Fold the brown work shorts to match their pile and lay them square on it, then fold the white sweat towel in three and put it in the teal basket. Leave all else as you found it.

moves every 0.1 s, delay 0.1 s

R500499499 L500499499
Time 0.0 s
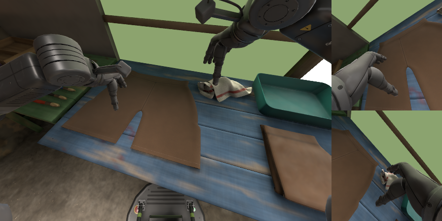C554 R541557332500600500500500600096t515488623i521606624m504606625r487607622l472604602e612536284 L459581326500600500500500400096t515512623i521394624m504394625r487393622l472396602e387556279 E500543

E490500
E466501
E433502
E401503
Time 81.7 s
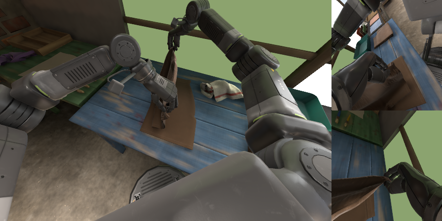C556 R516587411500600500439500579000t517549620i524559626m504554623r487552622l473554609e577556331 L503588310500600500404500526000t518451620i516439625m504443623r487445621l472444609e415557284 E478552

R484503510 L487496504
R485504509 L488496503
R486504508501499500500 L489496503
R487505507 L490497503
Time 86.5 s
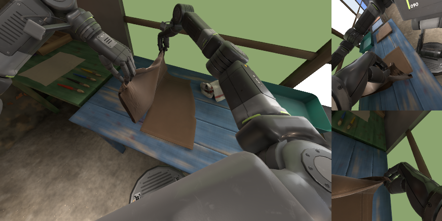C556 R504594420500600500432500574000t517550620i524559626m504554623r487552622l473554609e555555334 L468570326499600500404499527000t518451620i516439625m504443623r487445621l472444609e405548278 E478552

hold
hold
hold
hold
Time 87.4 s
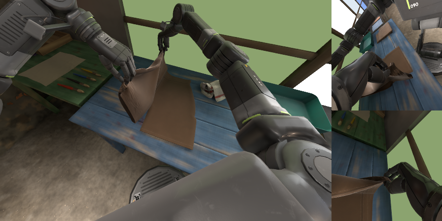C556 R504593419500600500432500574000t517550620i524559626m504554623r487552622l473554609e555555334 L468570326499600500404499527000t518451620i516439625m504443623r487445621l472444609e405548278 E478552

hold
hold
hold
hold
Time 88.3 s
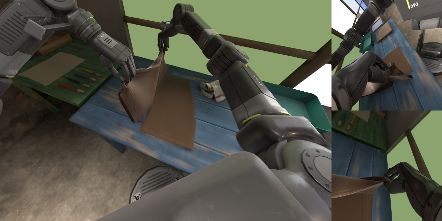C556 R504593419500600500432500574000t517550620i524559626m504554623r487552622l473554609e555555334 L468570326499600500404499527000t518451620i516439625m504443623r487445621l472444609e405548278 E478552

hold
hold
R503499497500499500500 L505500496500500499500
R506500495 L510502494
R508501494500498501500 L513503493
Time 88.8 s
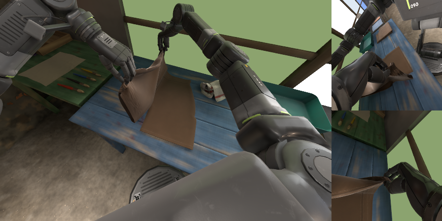C556 R504594419500600500432500573000t517550620i524559626m504554623r487552622l473554609e557556334 L469570326500600500404500527000t518451620i516439625m504443623r487445621l472444609e405548278 E478552

R509501495 L514504493
R509500495500498500500 L514504492500499500500
R509501495500498500500 L514504492
R509501494500498500500 L514504492
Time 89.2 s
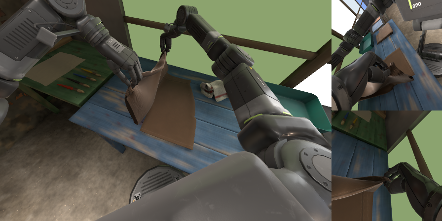C556 R508594418500600500430500572000t517550620i524559626m504554623r487552622l473554609e562558333 L475572323500600500404500527000t518451620i516439625m504443623r487445621l472444609e406550278 E478552

R510502494500498500500 L514504491
R510502494500498500500e511500499 L515505491
R510503494500498500500 L517505491
R510502494500497500500 L518506491500500499500e505501503
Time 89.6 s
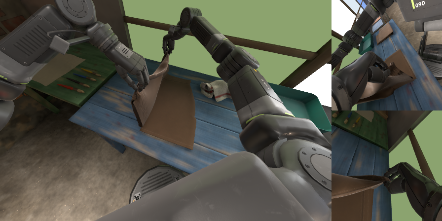C556 R512596416500600500428500570000t517550620i524559626m504554623r487552622l473554609e567559333 L481574320500600500404500526000t518451620i516439625m504443623r487445621l472444609e407551280 E478552

R511504494 L518507490
R511504494500497500500 L518507490500500500500
R512504493500497500500 L520507489501500501500
R512504493500497500500 L521508489
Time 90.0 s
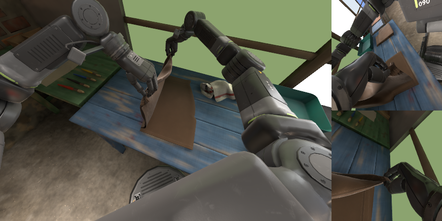C556 R516598414500600500426500567000t517550620i524559626m504554623r487552622l473554609e572561332 L489578317500600500404500526000t518451620i516439625m504443623r487445621l472444609e409552281 E478552

R513506493500497500500 L522509489501500502500
R513507493500497500500 L522510489501500502500
R513507493500496500500 L524510489501500502500
R513508493500496500500 L524511488501500502500
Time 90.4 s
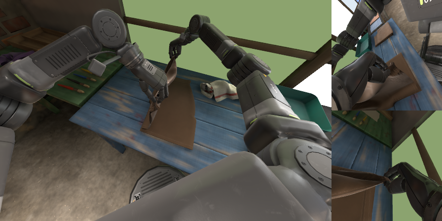C556 R521601412500600500423500564000t517550620i524559626m504554623r487552622l473554609e576563330 L496581314498600501404497527000t518451620i516439625m504443623r487445621l472444609e413553283 E478552

R513509493500496500500 L524512488501500502500
R513509493500496500500 L524513488501500502500e515499507
R513510492499496500500 L524515488502500502500
R513510492500496500500 L524516487502500503500
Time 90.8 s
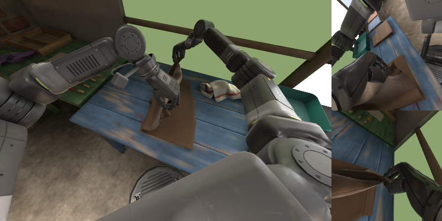C556 R527606410500600500419500559000t517550620i524559626m504554623r487552622l473554609e582566328 L507587309494600502404494526000t518451620i516439625m504443623r487445621l472444609e420553286 E478552

R514511493500496500500 L524518488502500503500
R513511493500496500500 L524519488502500503500e520498507
R513512493500496500500 L524520488502500503500e521490507
R512511494500496500500 L522521489502500504500e521490506
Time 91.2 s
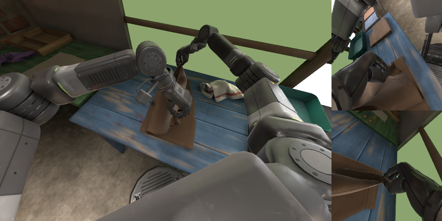C556 R532610408500600500417500555000t517550620i524559626m504554623r487552622l473554609e585568326 L516594305490599504404489526000t518451620i516439625m504443623r487445621l472444609e426553289 E478552

R511511494500496500500 L521521489501500504500e523498506
R510511494500497500500 L519521490501500503500
R509513494500497500500 L518522491502500503500e521512504
R508512495500497500500 L516521492502500503500
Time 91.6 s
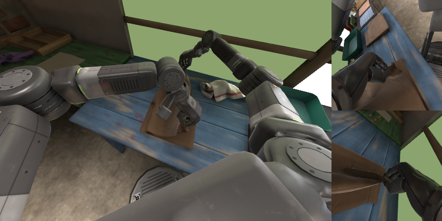C556 R537615406500600500414500551000t517550620i524559626m504554623r487552622l473554609e588570324 L525603302484599506405483526000t518451620i516439625m504443623r487445621l472444609e434551291 E478552

R508511495500497500500 L515521492501500503500
R508512495500497500500 L514521492501500502500
R507511496 L513520492502500502500e516516501
R506511497500498500500 L511519494502500502500e516521500
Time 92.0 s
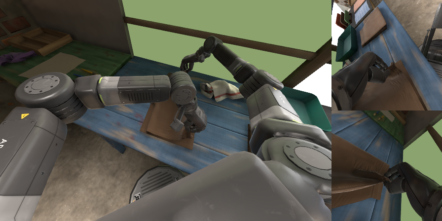C556 R540621404500600500412500547000t517550620i524559626m504554623r487552622l473554609e590573323 L531612299480598507406479526000t518451620i516439625m504443623r487445621l472444609e442556292 E478552

R505509497500498500500 L509517495501500503500e515525499
R503508497500498500500 L507516495501500502500e513525498
R502508498500498500500 L506514495501500502500t503475485e512524497
R502507498 L504513496e510520496
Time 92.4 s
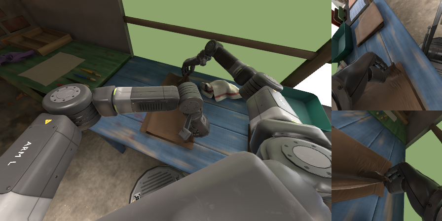C556 R542626403500600500411500545000t517550620i524559626m504554623r487552622l473554609e590575322 L535621297477597509407475525000t518451620i516439625m504443623r487445621l472444609e448567291 E478552

R501507498500499500500 L504512496501500501500e509517496
R501506498 L503512496501500501500i504524490e508515497
R500506498500499500500 L503511497501500501500r500501500e509514497
R501505498 L503510498501500501500e508513497
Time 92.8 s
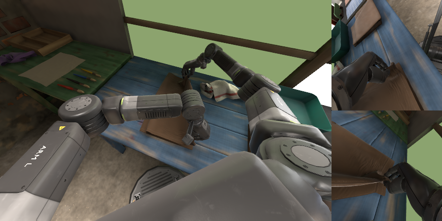C556 R543629403499600500410500543000t517550620i524559626m504554623r487552622l473554609e589576322 L537626296475596510407473525000t517450620i515439625m504443623r487445621l472444609e450573290 E478552

R501505499500499500500 L503508497501500501500e508513496
R501505499500499500500 L502508497e507513496
R500504499 L501508497501500501500t503475484e507512496
R500504498 L500508498
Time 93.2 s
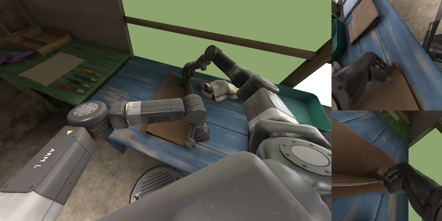C556 R543632403499600499409500542000t517550620i524559626m504554623r487552622l473554609e588577322 L538630296473596511407472524000t518450620i516439625m504443623r487446621l472444609e452579288 E478552

R500503498500499500500 L500507498500500501500
R499501499 L500504499500500501500
R499500499
hold
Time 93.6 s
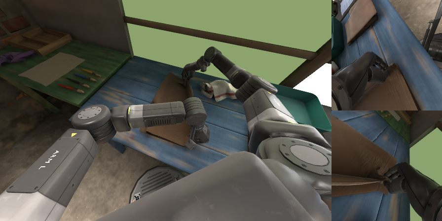C556 R544634403499600499409500541000t517550620i524559626m504554623r487552622l473554609e588578322 L538633296472595511408470524000t518450620i516439625m504443623r487446621l472444609e453580288 E478552

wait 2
R501498498t503523487i495477490m500494498l500501500 L500498498500500499500t502481489i504521492m500506498
Rt500509496i496486495m500499500r500504500l500504500 L500498498500500498500t501484492i504518493m500505498
R502498498t498491503i496496498m500504502r500507500l500506500 L501499498499500498500t499491496i503515495m500503499r500498500l500499500
R502498498t498485504i497499499m500505502r500507500l500506500 L501499498499500498500t496505502i501507498m500497501r500495500l500496500
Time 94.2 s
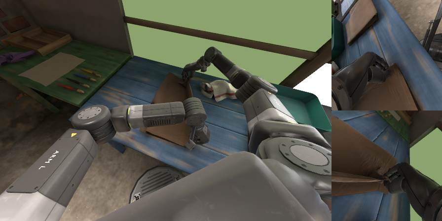C556 R544634403499600499409500541000t516549620i523560626m504554623r487555622l473557609e588578322 L538633296474596511407472525000t520451620i520438626m504445623r487446621l472443609e453580288 E478552

R502498497t499479505i498503499m500509502r500508500l500507500 L501499498499500498500t495517504i501500499m500493502r500492500l500493500
R502498497i499502500m500506502r500503500l500504500 L501498498499500498500t495517504i501501499m500495501r500495500
R502498497t500491501i500506500m500507501r500506500l500506500 L502498498499500498500t497519502i501494500m500492501r500493500l500493500
R503498498t500499500i500502500m500502500r500502500l500503500 L502498498499500497500t499507501i500497501m500497501r500497500l500497500
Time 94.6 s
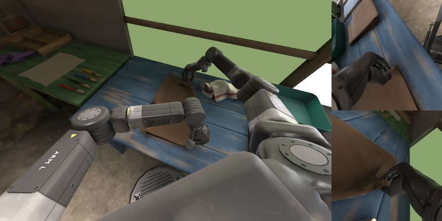C556 R545634402499600499409500541018t515529625i521561625m504563626r487562622l472563609e589578322 L539633295476597509407474525012t515466624i521439625m504439625r487439621l472437609e452581287 E478552

R503498497500500499500t500498499i500505500m500504499r500505500l500505500 L502499498499500496500t500506500i500494500m500495500r500494500l500494500
R503498497500500498500t500500499i500502500m500501499r500502500l500502500 L502499498499500496500t501501500i500497500m500498500r500497500l500497500
R502498497500500498500t500496500i500505500m500504500r500505500l500505500 L502499498498500496500t500504500i500495500m500495500r500495500l500494500
R503498498499500498500t500498500i500503500r500503500l500503500 L503498497498500495500t500502500i500498500m500498500r500498500l500497500
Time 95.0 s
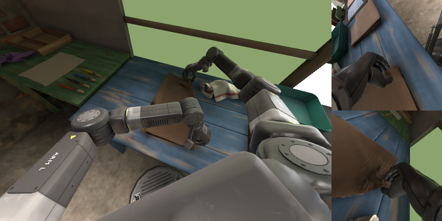C556 R546633402501600499409501541024t515527624i521566625m504566625r487566622l472568609e590577321 L540632295481598508406479525025t515473624i521433625m504433625r487433621l472431609e451583287 E478552

R504498497499500498500t500496500i500504500m500504500r500504500l500504500 L503499497498500494500t500505500i500495500m500495500r500495500l500495500
R503498497499500497500 L503499497498500494500t500502500i500498500m500498500r500498500l500498500
R504498497499500497500t500496500i500504500m500504500r500504500l500504500 L504499497498500494500t500505500i500495500m500495500r500495500l500495500
R504498497499500498500 L505498497498500495500t500502500i500498500m500498500r500498500l500498500
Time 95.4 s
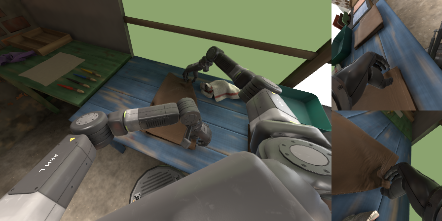C556 R548633401505600498409505541033t515523624i521571625m504571625r487572622l472573609e590576321 L542632294489599504404489526034t515478624i521429625m504428625r487428621l472425609e449586285 E478552

R504498497499500498500t500496500i500503500m500503500r500504500l500504500 L504498497498500495500t500505500i500495500m500495500r500495500l500495500
R504498497500500498500i500502500 L504499497498500495500t500502500i500498500m500498500r500498500l500498500
R505498497500500498500i500502500m500502500l500502500 L504499497498500494500t500505500i500496500m500496500r500496500l500496500
R506498496499500498500 L505498497498500495500t500502500m500498500l500498500
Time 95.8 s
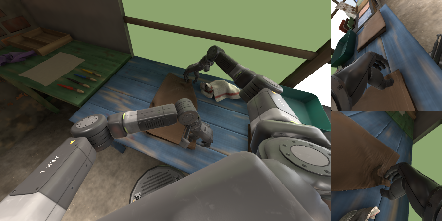C556 R550633400507600497409508541040t515519624i521574625m504574625r487575622l472577609e591576321 L545632293497600501404496526043t514482624i521424625m504424625r487424622l472421609e448589284 E478552

R506498495499500498500 L505498496498500495500t501503500i500497500m500497500r500497500l500497500
R507497495 L506498496498500495500
R508498495500500499500 L506498496498500495500t500502500i500498500
R508497496500500499500 L506497496499500495500t500502500m500498500r500498500l500499500
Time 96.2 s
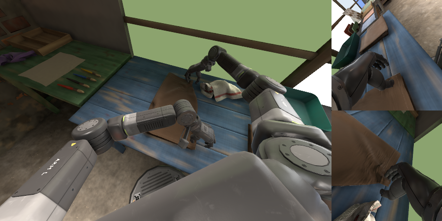C556 R554633399509600496409510541041t515519624i521575625m504575625r487575622l472577609e594575320 L547632292503600498404504526048t515485624i521421625m504421626r487421621l472418610e448591283 E478552

R507497496499500499500 L505497496498500495500
R505496496499500499500 L504496497498500496500
R504495497 L503495498499500497500
R503493497500500499500 L503493498500500498500
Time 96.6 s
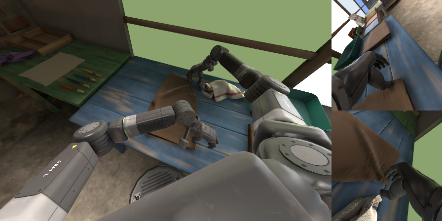C556 R556632398510599495409511541041t515519624i521575625m504575625r487575622l472577609e595575320 L549631291509600496404509526051t515486624i521420625m504420626r487419621l472418610e448593282 E478552

R502489497 L503491497
R502485498e504492500 L503488497
R501481498e505490500 L503486497e502487507
R501478498 L502484498e501480510
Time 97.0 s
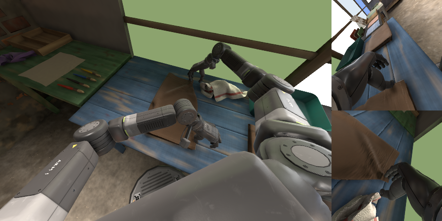C556 R557628398511599495410512541041t515519624i521575625m504575625r487575622l472577609e596573319 L551627290510599496404511526051t515486624i521420625m504420626r487419621l472418610e449592282 E478552

R500476498 L501482498e501481509
R500476499 L501481498e502487506
R499483499 L500487498e502493503
hold
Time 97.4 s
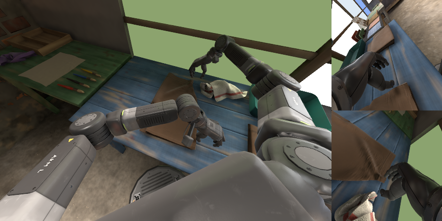C556 R557619398511599495410512541041t515519624i521575625m504575625r487575622l472577609e598569319 L552620290510599496404511526051t515486624i521420625m504420626r487419621l472418610e449585286 E478552

R500497498
hold
hold
R499495497t500498500i500501500m500501500r500501500l500501500 L491493502500497500500t500502500i500498500m500499500r501499500l500498500e491491504
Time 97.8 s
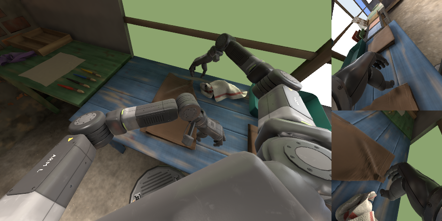C556 R557619397511599495410512541041t515519624i521575625m504575625r487575622l472577609e598569319 L551620290510599496404511526051t515486624i521420625m504420626r487419621l472418610e449585286 E478552

R498492496500501500500t500497500i500502500m500502500r500502500l500502500 L482488506500495500500t500503500i500497500m500498500r501498500e480482507
R497490496l500502500 L476484509500493500500t500502500r500498500e475481505
R496490496500502500500t500498500i500502500m500502500r500503500l500503500 L476483509500493500500t500502500i500498500m501498500r500498500l501498500e476485502
R496490495 L476482508500492500500e474479503
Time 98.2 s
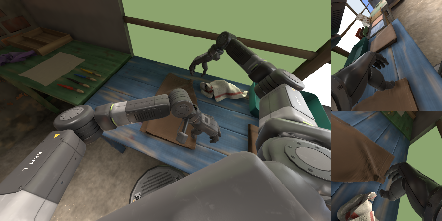C556 R557616396511599495410512542045t515517624i521577625m504577625r487577622l472579609e599568319 L545616293510599496402511519055t515488624i521418625m504418625r488417621l472416610e442580287 E478552

R496490494500502500500t500498500i500502500m500502500r500503500l500502500 L475484508500492500500t500502500i500498500m500498500r500498500l500498500e473478502
R496489495i500502500 L474485509500492500500t500502500r500498500e474482499
R496488495t501497500i500502500m500502500l500502500 L473487510500491500500t500502500i500498500m500498500r500498500l500499500
R495489494500502500500i500502500m500502500r500501500 L472490510500490500500t500502500m500498500r500498500l500498500
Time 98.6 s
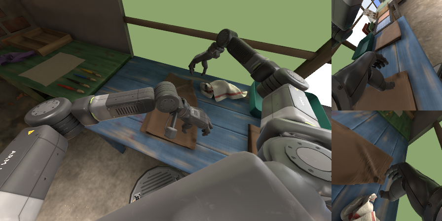C556 R555612395511599494411512544050t515514624i521579625m504579625r487580622l472582609e601566318 L533609298511599498401511506060t515491624i521416625m504416625r488415621l472413609e428571287 E478552

R494489494t500498500i500502500m500502500r500502500l500502500 L471493511499490500500t500502500i500498500m500498500r500498500
R492489494500502500500t500497500i500503500m501503500r500503500l500502500 L470496511499489500500t500502500m500498500r500498500l500499500
R492489493 L469497512499487500500t500502500i499498500m500498500r500498500l500499500
R491491492500502500500t500497500i500503500m500503500r500503500l501503500 L467498512499485501500t500502500i499498500m500498500r500498500l500498499
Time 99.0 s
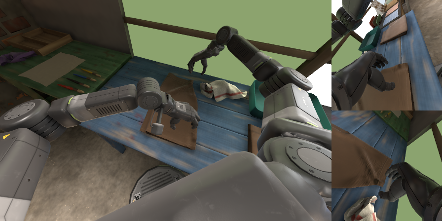C556 R553608393510599494412512546056t515511624i521582625m504583625r487583622l472585609e602565317 L522608303511599498401511490064t515493624i521414625m504413625r488412621l472411609e417571283 E478552

R491492492500502500500 L466498512499485501500t500502500i500498500m500498500r500498500
R490494492500503500500t500497500i500503500m500503500r500503500l501502500 L465498513499485500500t500502500i500498500m500498500r500498500l500497499
R489496491501504500500m500502500l500501500 L464498514499484500500t500502500i500498500m500498500r500498500
R488497491501505501500t500497500i500503500m500503500r500503500l500502500 L462497514499483500500t500503500i500497500m500498500r500498500l500495498
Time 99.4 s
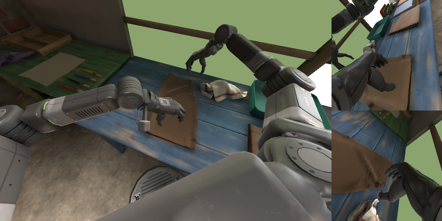C556 R549606390510599494414512549061t515509624i521585625m504585625r487586622l473588609e603565317 L510607308511599499405510472068t515495624i521411625m504411625r488410621l473410609e409570279 E478552

R487498491500505502500 L461497514499483501500m500498500e475493483
R485498491500506502500t500496500i500503500m500503500r500503500l500503499 L460498515499482501500t500503500i500497500m500497500r500497500l500497499e476492483
R483498490501507501500t500498500l500502499 L460498516499482501500
R481497490501507501500t500496500i500504500m500504500r500504500l500504498 L460498516498482500500t500503500i500498500m500497500r500497500l499496498
